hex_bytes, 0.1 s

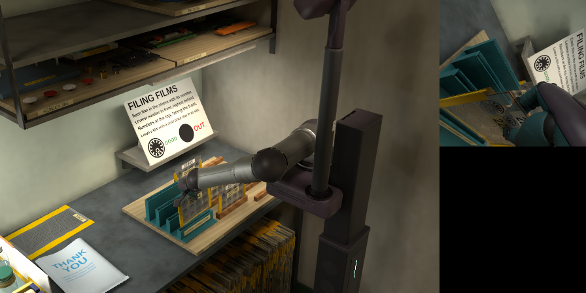R -103 1092 1600, 31 86 41, -71 -8 70, 1, tips 14 37 124, 25 52 125, 6 54 125, -10 43 56, -22 42 51. Camera 1275, 0 48 88, 100 0 0

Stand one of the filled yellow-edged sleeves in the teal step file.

81480481F7F97FF7F3FFF800800800800800800800800800800800800800800800
